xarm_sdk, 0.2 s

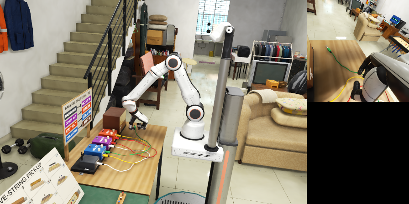R 478 -111 101, 19 -4 -98, -74 -66 -12, 13, tips 24 42 154, 25 92 157, 9 62 106, -14 57 94, -30 55 85. Base. Camera 131 1516 910, 13 -94 -33, -98 -16 6
arm.set_servo_cartesian([477.5, -110.7, 101.5, -173.0, -9.0, -49.6])
arm.set_gripper_position(84)
arm.move_thumb(24.3, 42.1, 154.2)
arm.move_index(24.6, 91.5, 156.6)
arm.move_middle(9.0, 62.1, 105.8)
arm.move_ring(-13.9, 56.8, 93.8)
arm.move_little(-30.2, 55.2, 84.6)
base.move(0.0, 0.0, 0.0)

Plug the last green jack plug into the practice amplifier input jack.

arm.set_servo_cartesian([462.7, -156.4, 95.8, -175.1, -9.6, -58.8])
arm.set_gripper_position(83)
arm.move_index(24.5, 91.6, 156.5)
arm.move_middle(8.9, 62.1, 105.3)
arm.move_ring(-14.6, 57.7, 92.9)
arm.move_little(-29.9, 55.2, 84.2)
